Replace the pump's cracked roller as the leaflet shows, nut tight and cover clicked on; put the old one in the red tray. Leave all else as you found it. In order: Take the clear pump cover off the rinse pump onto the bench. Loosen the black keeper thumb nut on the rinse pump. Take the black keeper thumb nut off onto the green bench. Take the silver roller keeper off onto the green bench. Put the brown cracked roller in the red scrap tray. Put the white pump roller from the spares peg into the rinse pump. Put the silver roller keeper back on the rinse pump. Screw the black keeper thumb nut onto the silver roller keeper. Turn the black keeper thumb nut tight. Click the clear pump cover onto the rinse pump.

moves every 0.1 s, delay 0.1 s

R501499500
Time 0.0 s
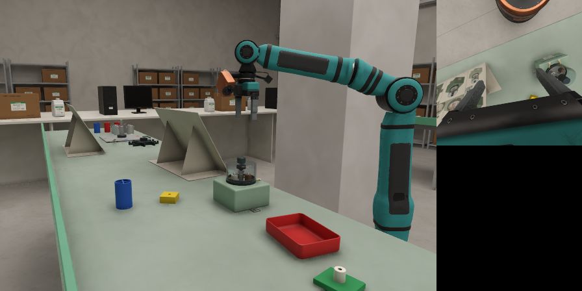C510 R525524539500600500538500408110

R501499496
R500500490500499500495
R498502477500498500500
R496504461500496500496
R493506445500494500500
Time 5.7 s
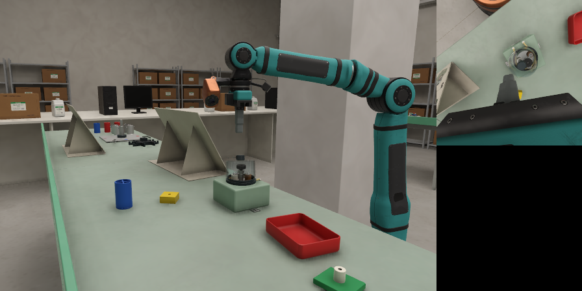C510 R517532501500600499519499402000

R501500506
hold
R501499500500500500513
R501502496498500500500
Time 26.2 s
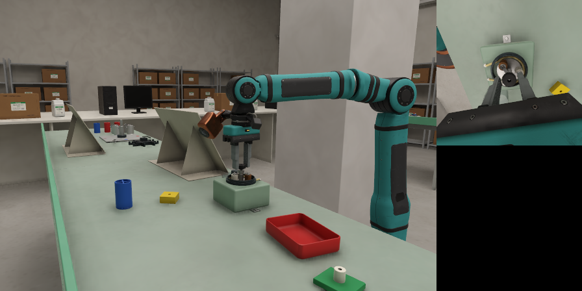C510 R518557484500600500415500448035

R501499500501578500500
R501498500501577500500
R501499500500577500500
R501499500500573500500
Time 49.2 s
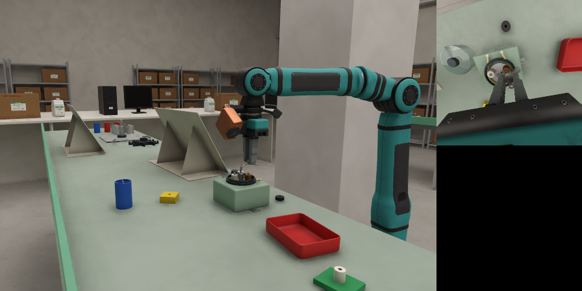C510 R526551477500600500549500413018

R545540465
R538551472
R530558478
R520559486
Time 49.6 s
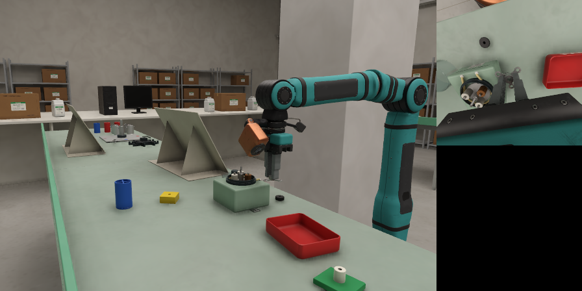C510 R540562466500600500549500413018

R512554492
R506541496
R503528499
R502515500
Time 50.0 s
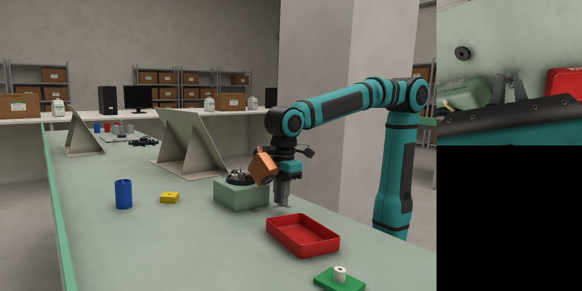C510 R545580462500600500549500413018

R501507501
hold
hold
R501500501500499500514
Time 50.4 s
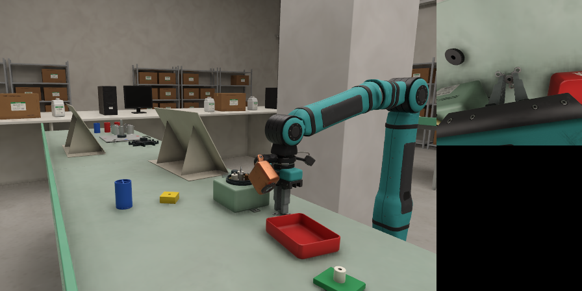C510 R545583462500600500549500413018

hold
hold
hold
R500497500500501501500
R500489500500502501500
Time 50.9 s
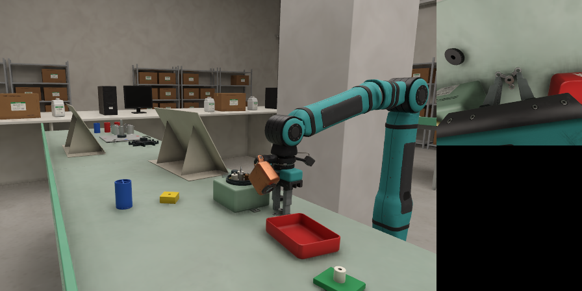C510 R545584462500600500550500413032

R499478501500505500500
R496461505500510500500
R490447510500517500500
R480439518500522500500
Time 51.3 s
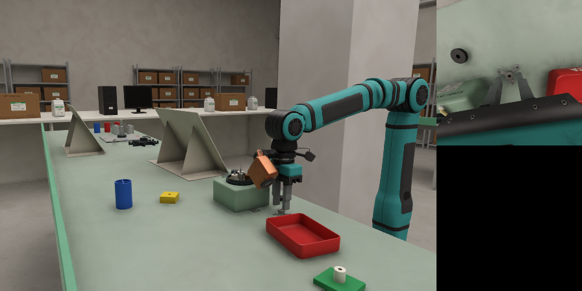C510 R545579463500600500546500411032

R471439526500525500500
R460448534500525500500
R454459539500525500500
R456476538501522500500
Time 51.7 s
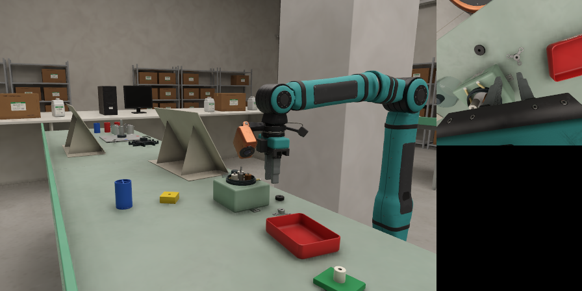C510 R537561469500600500523500403032

R463492533501518500500
R475508523501512500500
R487520513
R495524505
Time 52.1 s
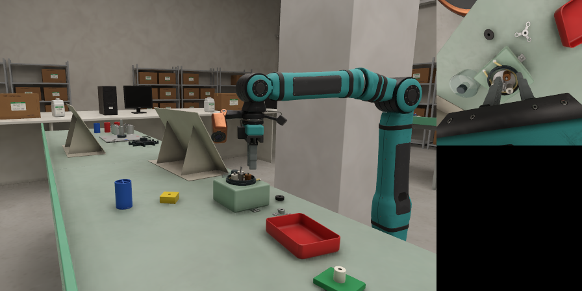C510 R524556479500600500502500400032

R500522502
R501514501500501501500
hold
hold
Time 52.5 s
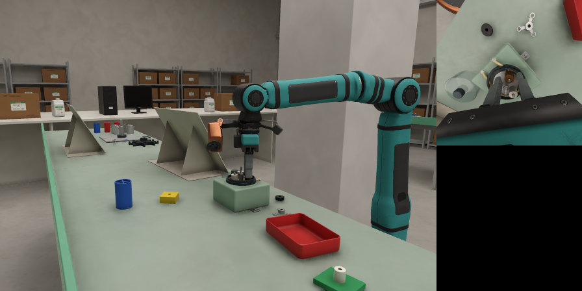C510 R523563481500600500500500400032

R501499500500500500500
hold
R501499500500500500468
hold
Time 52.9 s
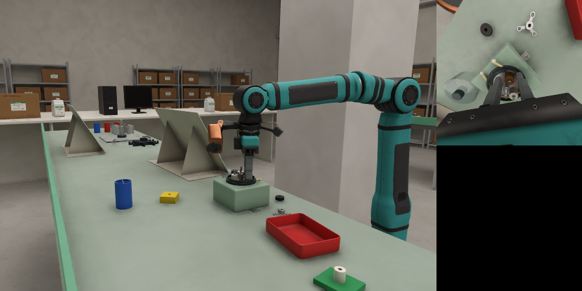C510 R523563481500600500499500400030

hold
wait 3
R501490500
R501481500
R501473499
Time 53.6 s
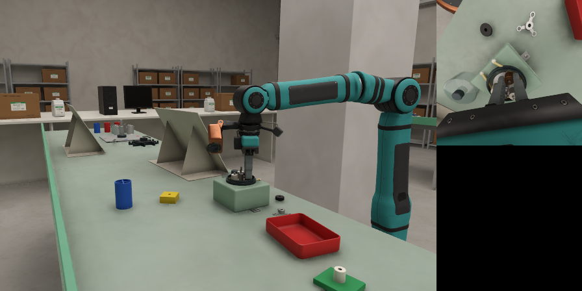C510 R523563481500600500499500400018

R503472496
R506478486
R511486473
R516494458
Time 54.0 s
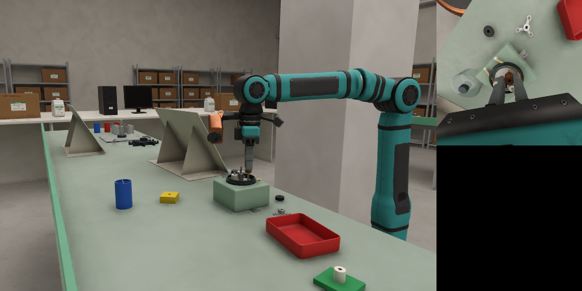C510 R523556480500600500499500400018

R521501447
R524506440
R525509436
R525511435
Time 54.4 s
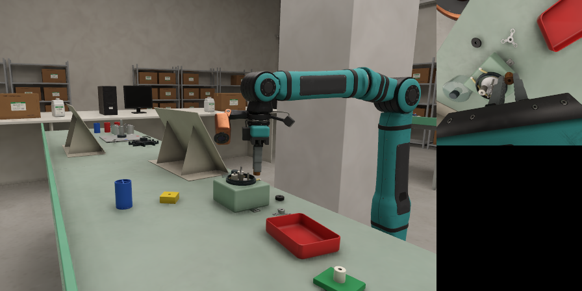C510 R529555465500600501499501400018

R525513435
R525516436
R525518437
R524520441
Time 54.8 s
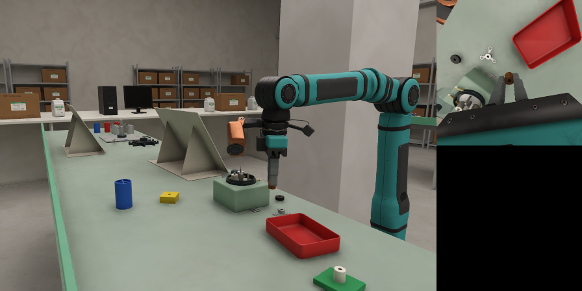C510 R536559445499600501499501400018

R521521447
R516521460
R511519474
R506514487
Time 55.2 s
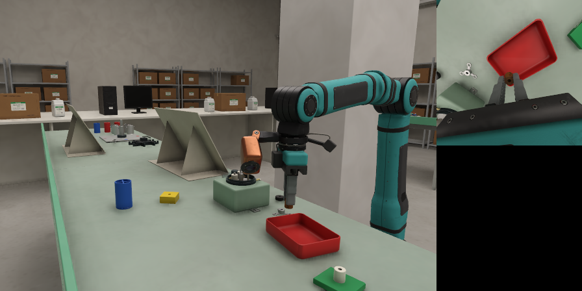C510 R543566428500600501499501400018

hold
hold
hold
R500499501
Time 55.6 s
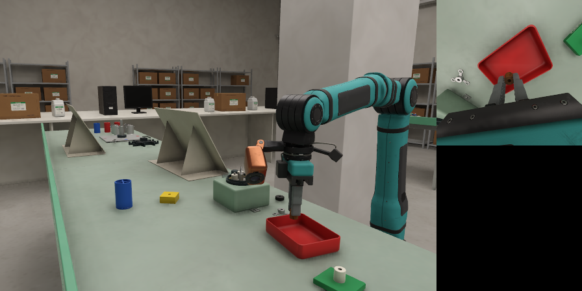C510 R545569425500600500499500400018

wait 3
R501506501
R501513501
R501523501
R501528501
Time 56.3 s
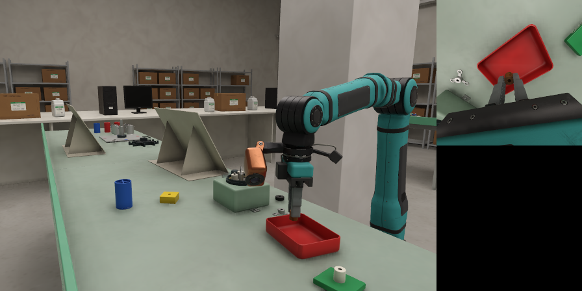C510 R545571425500600500499500400018

R501527501
R501521501
R501512501
R500505501
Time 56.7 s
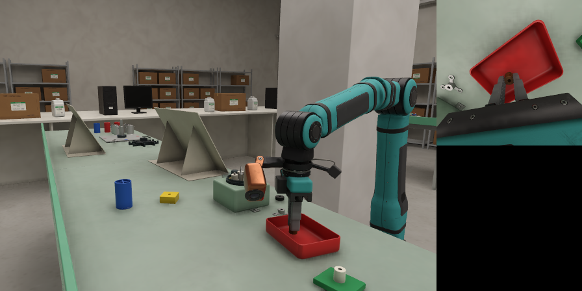C510 R545579425500600500499500400018

hold
hold
R501500501500500500516
hold
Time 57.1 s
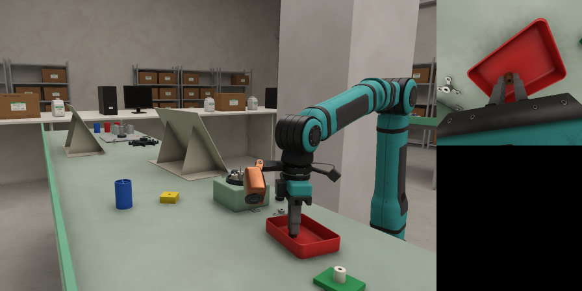C510 R545581425500600500499500400018

hold
hold
R500495501
R500489501
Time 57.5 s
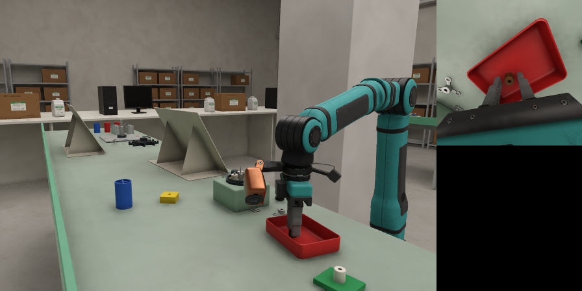C510 R545581425500600500499500400034

R501481499
R502474496
R504472485
R507475470
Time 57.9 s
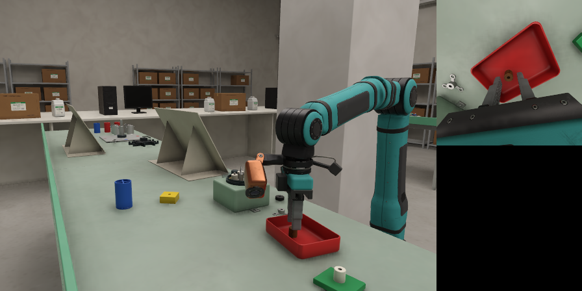C510 R545576424500600500499500400034

R510480452500499500503
R513485437
R515489429
R516493425
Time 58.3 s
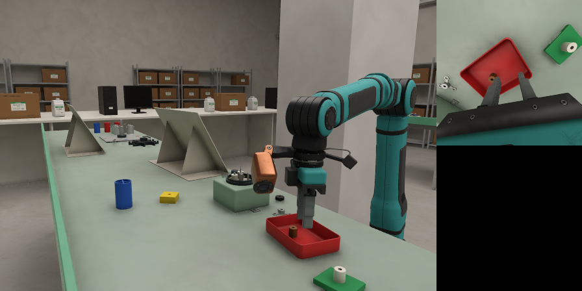C510 R548570409500600500500500400037

R516497425500500500503
R515501428
R513507440
R510512457
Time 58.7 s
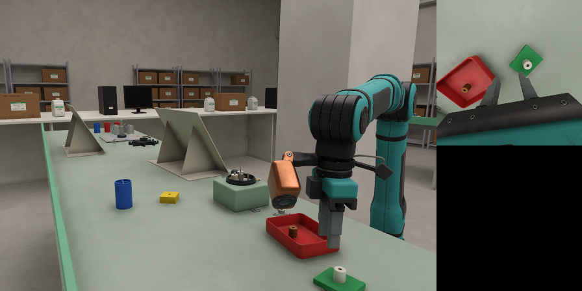C510 R553569386499600501500501400040

R506512475
R503508489
hold
hold
